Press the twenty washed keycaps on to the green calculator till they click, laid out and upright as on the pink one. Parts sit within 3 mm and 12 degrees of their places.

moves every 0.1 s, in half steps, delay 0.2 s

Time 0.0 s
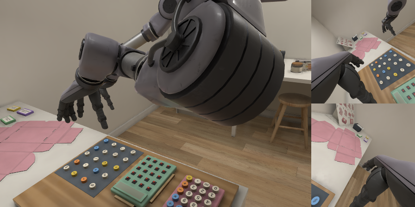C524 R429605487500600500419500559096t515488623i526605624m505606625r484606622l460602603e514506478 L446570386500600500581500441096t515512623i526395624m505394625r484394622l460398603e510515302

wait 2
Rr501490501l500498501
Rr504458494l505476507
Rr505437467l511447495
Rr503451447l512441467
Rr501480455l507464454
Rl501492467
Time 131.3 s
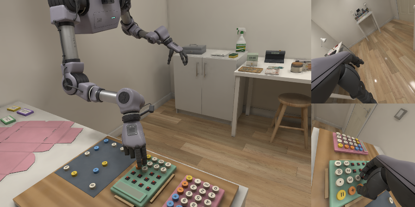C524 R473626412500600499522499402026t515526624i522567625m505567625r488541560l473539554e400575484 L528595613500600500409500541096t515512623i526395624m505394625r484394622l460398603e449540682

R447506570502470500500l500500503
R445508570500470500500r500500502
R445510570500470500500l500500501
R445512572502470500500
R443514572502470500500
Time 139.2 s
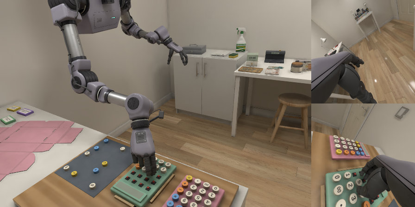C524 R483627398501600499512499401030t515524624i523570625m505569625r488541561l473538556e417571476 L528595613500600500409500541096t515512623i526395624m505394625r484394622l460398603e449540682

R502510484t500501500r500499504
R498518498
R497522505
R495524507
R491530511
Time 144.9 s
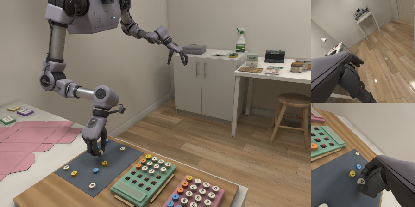C524 R440628426499600501463500407014t515532624i522561625m505560625r488541557l473539553e378574494 L528595613500600500409500541096t515512623i526395624m505394625r484394622l460398603e449540682

R582492452500478498500r500501499l500501498
R582490452498480500500
R584492452498478500500
R584494450500478498500
R582498450500478498500
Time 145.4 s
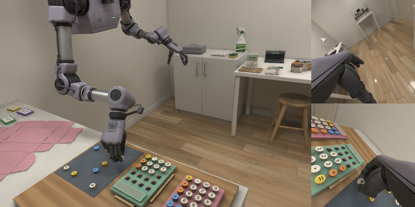C524 R460626414499600500481500402014t515532624i522561625m505560625r488542556l472540551e398575485 L528595613500600500409500541096t515512623i526395624m505394625r484394622l460398603e449540682

R582498450498480498500
R584502452500480500500
R582504452500478500500
R567504460500478498500
R551508471500480498500
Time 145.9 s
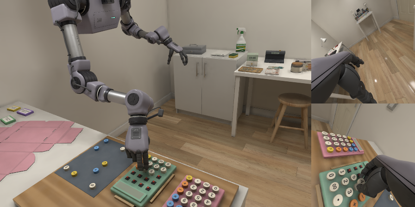C524 R485626399499600501503501400014t515532624i522561625m505560625r488542556l472540551e419571477 L529595613500600500409500541096t515512623i526395624m505394625r484394622l460398603e449540682

R528512484498488500500
R509514495
R500512500
R498508500500500498500
hold
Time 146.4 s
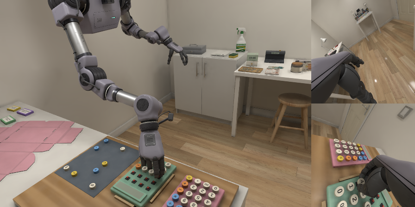C524 R490629396499600500510500401014t515532624i522561625m505560625r488542556l472540551e427568474 L528595613500600500409500541096t515512623i526395624m505394625r484394622l460398603e449540682

R498504502
hold
hold
hold
R500500500500506500500
R500500500500510500500
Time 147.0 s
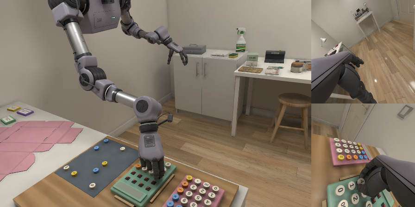C524 R490630396500600500510500401014t515532624i522561625m505560625r488542556l472540551e426568475 L528595613500600500409500541096t515512623i526395624m505394625r484394622l460398603e449540682

R502506500500508500500
R500510500
R500508500
hold
hold
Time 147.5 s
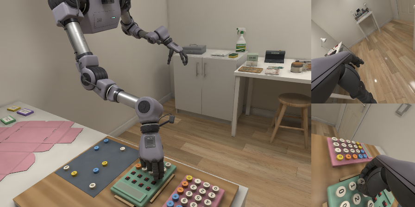C524 R490631396500600500505500400014t515532624i522561625m505560625r488542556l472540551e428568475 L528595613500600500409500541096t515512623i526395624m505394625r484394622l460398603e449540682

hold
R500502500t502514496i499492498m500494498
R500504500t503523492i499487496m500489496r500500501l500500501
R498508502t504530487i499483493m500486493
R497514505t504530487r500501500
